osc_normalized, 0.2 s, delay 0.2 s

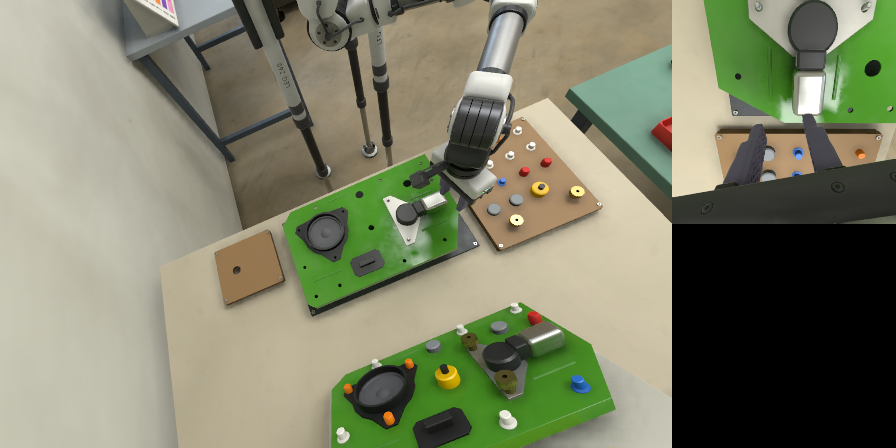R 726 53 100, 0 -1 -100, -98 -20 0, 39. Base. Camera 964 -179 705, -44 -2 -90, 37 91 -20

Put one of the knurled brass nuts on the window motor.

[0.115, 0.168, -0.049, 0.000, -0.002, 0.217, 0.30, 0.000, 0.000, 0.000]
